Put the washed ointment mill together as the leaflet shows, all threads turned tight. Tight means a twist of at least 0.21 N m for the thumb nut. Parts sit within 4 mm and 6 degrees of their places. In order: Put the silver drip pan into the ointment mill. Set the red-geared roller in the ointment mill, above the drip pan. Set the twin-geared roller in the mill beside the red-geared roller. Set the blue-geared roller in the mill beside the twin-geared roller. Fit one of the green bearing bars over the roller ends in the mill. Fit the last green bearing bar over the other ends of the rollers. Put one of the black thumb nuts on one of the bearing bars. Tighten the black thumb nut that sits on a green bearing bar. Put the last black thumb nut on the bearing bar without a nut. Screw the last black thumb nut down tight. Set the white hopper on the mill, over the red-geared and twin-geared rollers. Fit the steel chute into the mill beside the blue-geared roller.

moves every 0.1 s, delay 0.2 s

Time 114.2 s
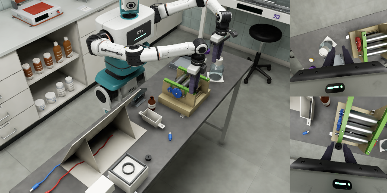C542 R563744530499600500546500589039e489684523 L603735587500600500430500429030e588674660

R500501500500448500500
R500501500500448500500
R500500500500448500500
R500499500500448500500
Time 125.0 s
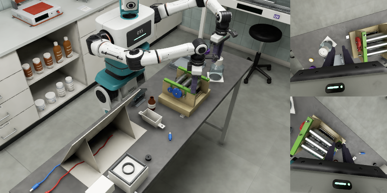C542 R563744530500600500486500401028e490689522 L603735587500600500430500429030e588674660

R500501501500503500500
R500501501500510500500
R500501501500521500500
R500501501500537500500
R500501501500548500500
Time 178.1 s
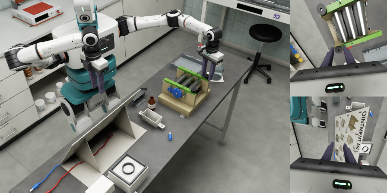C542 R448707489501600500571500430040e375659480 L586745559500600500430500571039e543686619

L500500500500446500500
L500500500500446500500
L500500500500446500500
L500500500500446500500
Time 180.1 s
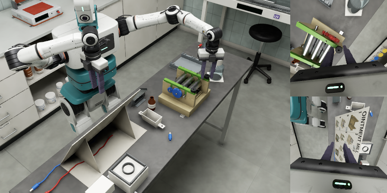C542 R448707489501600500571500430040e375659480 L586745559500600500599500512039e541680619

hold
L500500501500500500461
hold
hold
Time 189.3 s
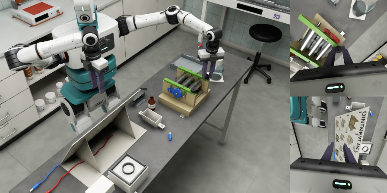C542 R448707489501600500571500430040e375659480 L586745559500600500599500515028e541680619

L499501500500552500500
L499501500500553500500
L499501500500553500500
L499501500500553500500
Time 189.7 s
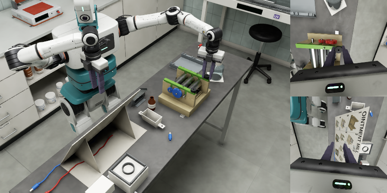C542 R448707489501600500571500430040e375659480 L586745559500600500585500447028e542682619

L499501500500553500500
L499501500500552500500e501500498
L499501500500552500500
L499501500500553500500
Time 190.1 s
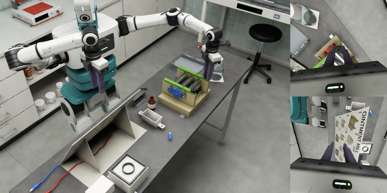C542 R448707489501600500571500430040e375659480 L586745559500600500522500402028e542683619

L499501500500553500500
L499501500500553500500
L499501500500553500500
L499501500500553500500
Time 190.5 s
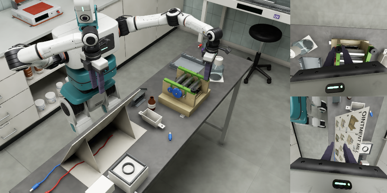C542 R448707489501600500571500430040e375659480 L586745559500600500446500416028e542684619

L499501500500553500500
L499501500500553500500e500499500
L499501500500553500500
L500501500500552500500
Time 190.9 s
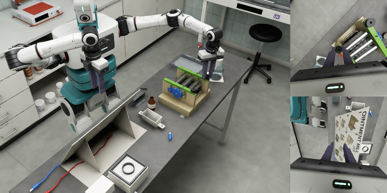C542 R448707489501600500571500430040e375659480 L586745559500600500402500480028e543685619

L500501500500552500500
L500501500500553500500
L500501500500553500500
L500501500500553500500
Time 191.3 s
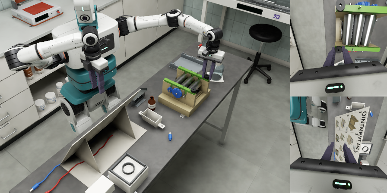C542 R448707489501600500571500430040e375659480 L586745559500600500417500555028e543686619

L500500500500553500500
L500500500500553500500
L500500500500552500500
L500500500500552500500e499499502
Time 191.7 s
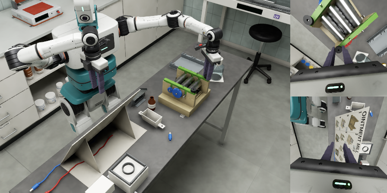C542 R448707489501600500571500430040e375659480 L586745559500600500481500598028e543687619

L500500500500553500500
L500500500500545500500
L500500500500524500500
L500500500500507500500
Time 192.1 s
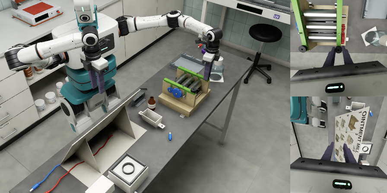C542 R448707489501600500571500430040e375659480 L586745559500600500556500583028e543687619

hold
hold
L500500500500500500511
hold
hold
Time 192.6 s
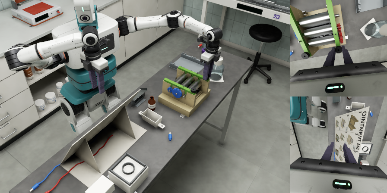C542 R448707489501600500571500430040e375659480 L586745559500600500566500575028e543687619

hold
L500500500500492500500
L500500500500471500500
L500500500500453500500
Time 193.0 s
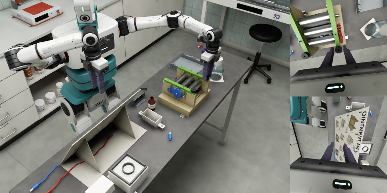C542 R448707489501600500571500430040e375659480 L586745559500600500565500576039e543687619

L500500500500447500500
L500500500500446500500e499496500
L500500500500446500500
L500500500499446500500
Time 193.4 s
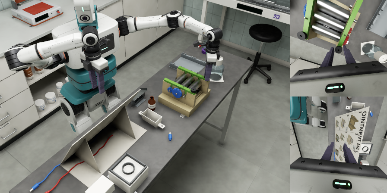C542 R448707489501600500571500430040e375659480 L586745559500600500503500600039e543687619

L500500500499447500500
L500500500500447500500
L500500500500446500500
L499500500500446500500
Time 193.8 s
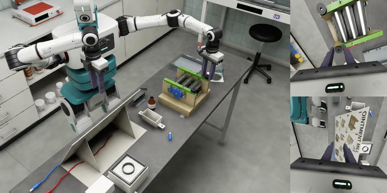C542 R448707489501600500571500430040e375659480 L586745559500600500430500571039e543686620

L500500500500446500500e499495500
L500500500500446500500
L500500500500446500500
L500500500500446500500
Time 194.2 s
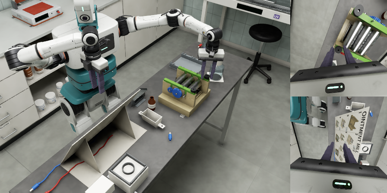C542 R448707489501600500571500430040e375659480 L586745559500600500400500498039e543685619

L501500500500446500500
L500500500500447500500
L500500500500447500500
L500500500500446500500
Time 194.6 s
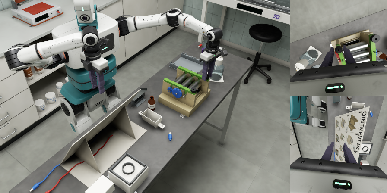C542 R448707489501600500571500430040e375659480 L586745559500600500433500426039e543684619

L500500500500446500500e498495501
L500500500500446500500
L500500500500446500500
L500500499500455500500
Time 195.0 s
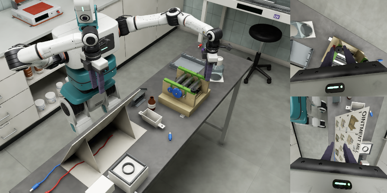C542 R448707489501600500571500430040e375659480 L586745559500600500507500400039e542683619

L500500500500476500500
L500500500500493500500
hold
L500500500500500500461
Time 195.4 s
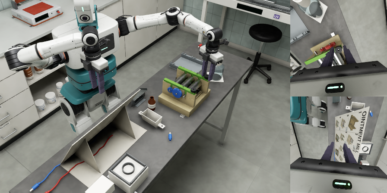C542 R448707489501600500571500430040e375659480 L586745559500600500556500417039e542683619

hold
hold
hold
hold
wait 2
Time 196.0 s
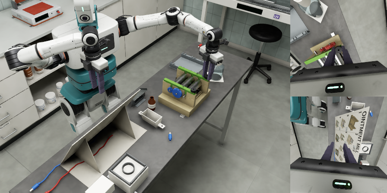C542 R448707489501600500571500430040e375659480 L586745559500600500556500417027e542683619

hold
L500500500500508500500
L500500500501517500500
L500500500501530500500
L500501500500542500500
L500501500500546500500
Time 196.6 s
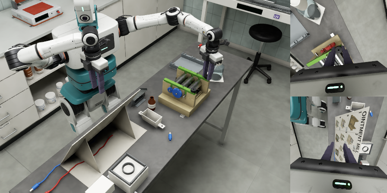C542 R448707489501600500571500430040e375659480 L586745559500600500546500411026e542683619

L500500500500547500500
L500500500500547500500
L499500500500547500500
L500500500500548500500e500499500
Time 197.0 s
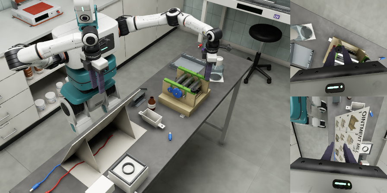C542 R448707489501600500571500430040e375659480 L586745559500600500481500402026e542684619

L500500500500548500500
L500500500500547500500
L499500500500547500500
L499500500500547500500
